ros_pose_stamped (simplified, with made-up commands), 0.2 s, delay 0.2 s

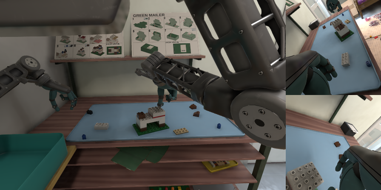R 339 -304 133, 0 0 -100, 70 -72 0, 24, tips 16 21 107, 16 75 108, 6 44 74, -10 40 66. L 379 165 127, 0 0 -100, -30 95 0, 43, tips 15 -18 124, 24 -76 125, 7 -76 125, -10 -40 66. Base. Camera -257 -168 399, 94 -5 -34, -6 -100 -3
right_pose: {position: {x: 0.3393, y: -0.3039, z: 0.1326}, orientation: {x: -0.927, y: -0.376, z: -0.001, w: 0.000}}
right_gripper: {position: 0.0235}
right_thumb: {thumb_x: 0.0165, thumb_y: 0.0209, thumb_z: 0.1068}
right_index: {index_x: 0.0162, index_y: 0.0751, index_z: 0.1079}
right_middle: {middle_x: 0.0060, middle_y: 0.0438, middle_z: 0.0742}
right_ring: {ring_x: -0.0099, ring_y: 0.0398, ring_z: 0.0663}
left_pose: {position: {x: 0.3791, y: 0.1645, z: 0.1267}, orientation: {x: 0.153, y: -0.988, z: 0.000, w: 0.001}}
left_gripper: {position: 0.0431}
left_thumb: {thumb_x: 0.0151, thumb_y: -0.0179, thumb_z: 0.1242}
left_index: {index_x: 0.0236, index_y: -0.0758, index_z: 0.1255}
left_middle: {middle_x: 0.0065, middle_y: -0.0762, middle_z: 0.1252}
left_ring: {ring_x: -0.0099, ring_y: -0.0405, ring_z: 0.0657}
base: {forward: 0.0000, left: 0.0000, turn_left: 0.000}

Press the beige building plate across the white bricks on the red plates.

right_pose: {position: {x: 0.3235, y: -0.3357, z: 0.1323}, orientation: {x: -0.816, y: -0.578, z: 0.000, w: 0.000}}
right_gripper: {position: 0.0166}
right_thumb: {thumb_x: 0.0160, thumb_y: 0.0217, thumb_z: 0.1058}
right_index: {index_x: 0.0169, index_y: 0.0664, index_z: 0.1071}
right_middle: {middle_x: 0.0061, middle_y: 0.0434, middle_z: 0.0739}
right_ring: {ring_x: -0.0099, ring_y: 0.0398, ring_z: 0.0662}
left_pose: {position: {x: 0.3793, y: 0.1644, z: 0.1268}, orientation: {x: 0.153, y: -0.988, z: -0.001, w: 0.001}}
left_gripper: {position: 0.0429}
left_thumb: {thumb_x: 0.0150, thumb_y: -0.0181, thumb_z: 0.1242}
left_index: {index_x: 0.0228, index_y: -0.0759, index_z: 0.1254}
left_ring: {ring_x: -0.0099, ring_y: -0.0404, ring_z: 0.0658}
base: {forward: -0.0001, left: 0.0000, turn_left: 0.000}
